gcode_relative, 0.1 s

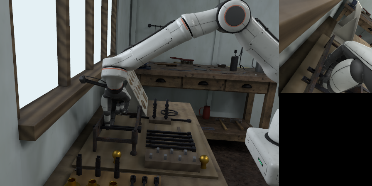R 748 -63 79, 7 1 -100, 11 -99 -1, 5, tips 21 52 176, 34 79 178, 9 78 178, -14 61 80, -31 59 72. Base. Camera 476 891 481, 15 -96 -26, -98 -16 5

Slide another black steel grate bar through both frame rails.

G91 G1 X0.3 Y0.2 Z-0.1 A0.0 B0.0 C0.0 S6.0
M100 (thumb) -0.5 -3.2 0.6
M100 (index) 0.2 1.6 0.4
M100 (middle) 0.2 1.7 0.6
